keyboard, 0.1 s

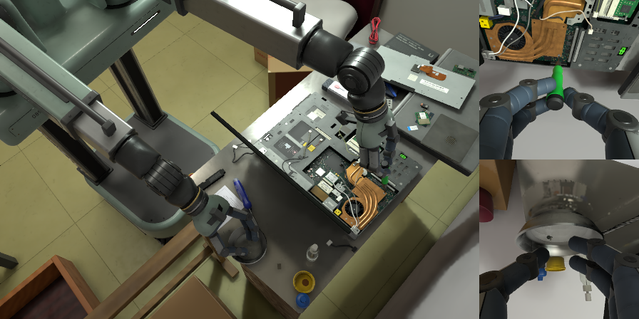R -60 792 220, 61 71 -36, 50 1 87, 20, tips 0 -19 146, 12 18 147, -12 18 147. L 244 693 355, 34 90 -27, 67 -3 74, 6, tips 0 11 145, 12 -11 146, -12 -13 146. Camera 828, -8 87 48, 100 10 0

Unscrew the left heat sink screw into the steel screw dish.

L> f1 w1 k3 q10 j2 x6
